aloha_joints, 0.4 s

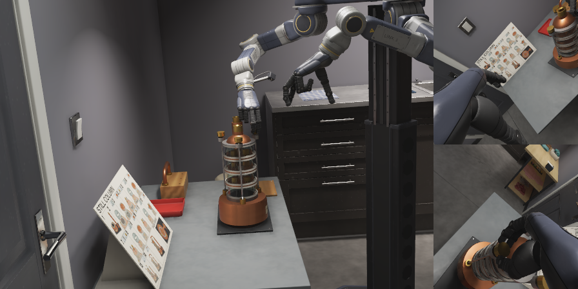R joints 73 71 -109 108 82 -45 -28, 405 -176 333, 0 0 -100, 50 87 0, 19, tips 14 30 123, 25 64 125, 6 64 124, -10 41 57, -22 41 52. L joints 59 71 -67 92 85 -79 -23, 514 229 491, 0 0 -100, -64 77 0, 96, tips 15 12 123, 24 -106 124, 6 -106 125, -10 -41 66, -21 -39 60. Torso joints 808. Base. Camera 1533 1309 753, -53 -81 -24, -83 56 -8
[1.025, 1.243, -1.161, 1.607, 1.490, -1.376, -0.405, 1.00, 0.015, 0.012, 0.123, 0.024, -0.106, 0.124, 0.006, -0.106, 0.125, -0.010, -0.041, 0.066, -0.021, -0.039, 0.060, 1.275, 1.235, -1.895, 1.888, 1.432, -0.790, -0.480, 0.20, 0.014, 0.030, 0.123, 0.025, 0.064, 0.125, 0.006, 0.064, 0.124, -0.010, 0.041, 0.057, -0.022, 0.041, 0.052, 0.808, 0.000, 0.000, 0.000]

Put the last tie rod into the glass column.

[1.025, 1.243, -1.160, 1.607, 1.490, -1.377, -0.405, 1.00, 0.015, 0.012, 0.122, 0.024, -0.107, 0.124, 0.006, -0.106, 0.125, -0.010, -0.041, 0.065, -0.021, -0.039, 0.060, 1.419, 0.880, -1.915, 2.110, 0.536, -1.091, 0.475, 0.04, 0.021, 0.058, 0.112, 0.022, 0.048, 0.119, 0.005, 0.050, 0.118, -0.010, 0.042, 0.056, -0.021, 0.042, 0.051, 0.808, 0.000, 0.000, 0.000]
